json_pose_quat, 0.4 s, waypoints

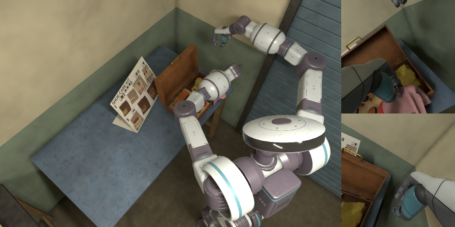R 865 -394 322, 0 1 -100, 97 23 1, 23, tips 21 36 153, 30 79 155, 6 80 155. L 704 -295 133, -6 -2 -100, -92 -39 7, 0, tips 20 -46 154, 30 -64 155, 7 -63 153. Base. Camera -144 510 1608, 46 -25 -85, -48 -88 0
{"right": {"position": [0.865, -0.394, 0.322], "rotation": [0.002, -0.621, -0.784, -0.005], "gripper": 0.023, "thumb": [0.021, 0.036, 0.153], "index": [0.030, 0.079, 0.155], "middle": [0.006, 0.080, 0.155]}, "left": {"position": [0.704, -0.295, 0.133], "rotation": [0.027, 0.833, -0.552, -0.020], "gripper": 0.000, "thumb": [0.020, -0.046, 0.154], "index": [0.030, -0.064, 0.155], "middle": [0.007, -0.063, 0.153]}, "base": [0.000, 0.000, 0.000]}

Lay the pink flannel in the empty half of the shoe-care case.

{"right": {"position": [0.865, -0.393, 0.322], "gripper": 0.022, "thumb": [0.022, 0.036, 0.154], "index": [0.030, 0.080, 0.155]}, "left": {"position": [0.767, -0.268, 0.095], "rotation": [0.077, 0.830, -0.550, -0.049], "thumb": [0.025, -0.080, 0.139], "index": [0.028, -0.040, 0.145], "middle": [0.007, -0.054, 0.149]}}
